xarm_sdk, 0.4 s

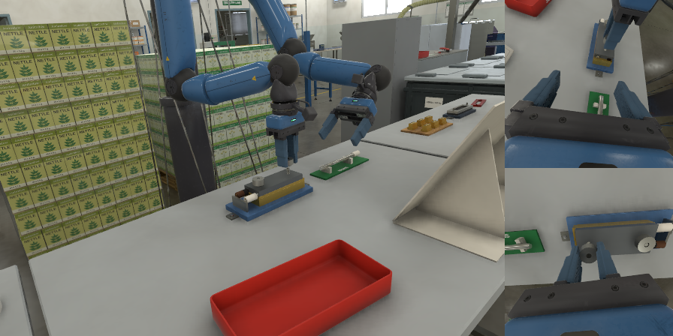R 366 -240 92, 0 0 -100, -33 -94 0, 29. L 470 -116 124, -33 -74 -59, -91 40 0, 94. Base. Camera 667 -1016 390, -43 83 -35, 90 43 -8
right.set_servo_cartesian([366.4, -240.2, 91.9, 179.9, 0.0, -19.4])
right.set_gripper_position(259)
left.set_servo_cartesian([469.8, -115.6, 124.2, 179.7, -54.1, -113.6])
left.set_gripper_position(850)
base.move(0.0, 0.0, 0.0)

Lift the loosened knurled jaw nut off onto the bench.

right.set_servo_cartesian([330.1, -222.6, 103.3, 179.9, -0.1, -54.1])
right.set_gripper_position(182)
base.move(0.1, 0.0, 0.0)
